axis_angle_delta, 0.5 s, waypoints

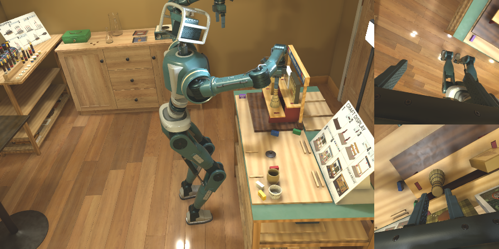R 502 -161 1055, 0 1 -100, 49 87 1, 32. L 332 334 1273, 0 0 -100, 0 -100 0, 110. Base. Camera -252 -1645 2014, 12 80 -59, 97 -21 -9

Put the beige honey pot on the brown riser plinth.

right position: -3.4 -7.9 5.5; rotation: 0.00 -0.06 -1.00 2.1; gripper: 7.2
left position: 0.0 0.0 0.0
base: 0.0 0.0 0.0
